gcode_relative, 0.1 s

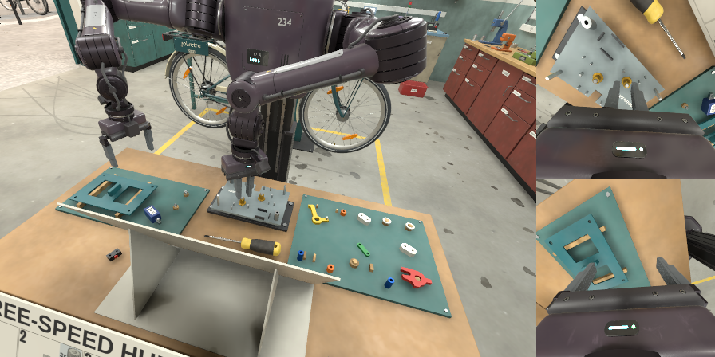R 350 -353 95, -1 0 -100, -94 34 1, 110. L 382 8 69, 1 0 -100, 64 -77 1, 20. Base. Camera 905 165 548, -78 -14 -61, -24 97 8

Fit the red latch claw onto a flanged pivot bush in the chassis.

T2 G91 G1 X4.7 Y19.9 Z3.9 A0.1 B-0.1 C0.8 S59.7
